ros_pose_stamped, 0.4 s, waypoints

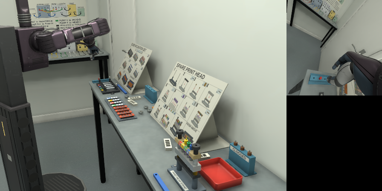R 529 66 179, 3 2 -100, 83 55 4, 13, tips 12 21 104, 12 57 105, 6 36 62, -9 33 56, -18 33 50. Base. Camera -679 -1473 559, 71 63 -33, 66 -75 -3
pose: {position: {x: 0.5291, y: 0.0660, z: 0.1794}, orientation: {x: 0.475, y: 0.880, z: 0.016, w: 0.008}}
gripper: {position: 0.0128}
thumb: {thumb_x: 0.0124, thumb_y: 0.0214, thumb_z: 0.1044}
index: {index_x: 0.0123, index_y: 0.0572, index_z: 0.1047}
middle: {middle_x: 0.0057, middle_y: 0.0365, middle_z: 0.0622}
ring: {ring_x: -0.0087, ring_y: 0.0334, ring_z: 0.0556}
little: {little_x: -0.0184, little_y: 0.0332, little_z: 0.0496}
base: {forward: 0.0000, left: 0.0000, turn_left: 0.000}

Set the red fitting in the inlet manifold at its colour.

pose: {position: {x: 0.5593, y: 0.0674, z: 0.1024}, orientation: {x: 0.694, y: 0.720, z: 0.006, w: 0.004}}
gripper: {position: 0.0133}
thumb: {thumb_x: 0.0125, thumb_y: 0.0211, thumb_z: 0.1044}
index: {index_x: 0.0121, index_y: 0.0568, index_z: 0.1047}
middle: {middle_x: 0.0056, middle_y: 0.0366, middle_z: 0.0624}
ring: {ring_x: -0.0088, ring_y: 0.0333, ring_z: 0.0556}
little: {little_x: -0.0183, little_y: 0.0333, little_z: 0.0496}
base: {forward: -0.0001, left: 0.0002, turn_left: 0.000}
